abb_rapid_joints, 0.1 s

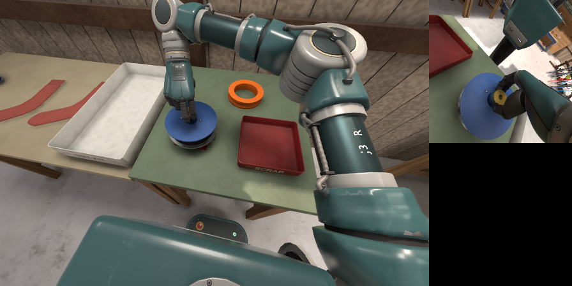R joints 101 -6 -92 66 133 -110 -118, 413 150 962, 0 2 -100, -96 -28 -1, 29, tips 16 26 124, 24 68 125, 6 71 125, -10 42 56, -22 41 51. Torso joints 582. Base. Camera 121 13 1288, 51 11 -85, 20 -98 0
MoveAbsJ [100.9,-6.3,-91.8,66.0,133.3,-110.1,-117.6], vmax, fine, tool0;
g_MoveTo 28.8;
Set_thumb [16.1,26.0,123.8];
Set_index [24.3,68.5,125.0];
Set_middle [6.2,71.1,125.1];
Set_ring [-10.4,42.3,55.8];
Set_little [-21.9,41.5,51.0];
Set_torso [582.2];
Set_base [0.0,0.0,0.0];

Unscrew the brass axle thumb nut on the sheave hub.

MoveAbsJ [108.3,-13.1,-100.6,65.0,131.8,-115.6,-146.3], vmax, fine, tool0;
g_MoveTo 14.2;
Set_thumb [15.0,48.1,116.9];
Set_index [22.4,57.5,122.1];
Set_middle [6.1,57.6,120.5];
Set_ring [-10.2,42.3,55.9];
Set_little [-21.4,41.0,51.3];
Set_base [-0.1,0.0,0.0];
